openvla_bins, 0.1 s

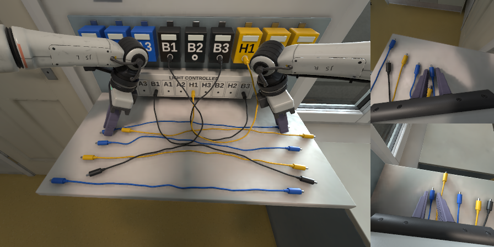R 320 6 532, 50 61 62, -3 73 -69, 25. L -250 17 522, -47 72 51, -35 -68 64, 23. Base. Camera 408, 0 -69 -73

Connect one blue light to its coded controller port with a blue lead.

128 128 128 128 128 128 51 128 128 128 128 128 128 45 128 128 128
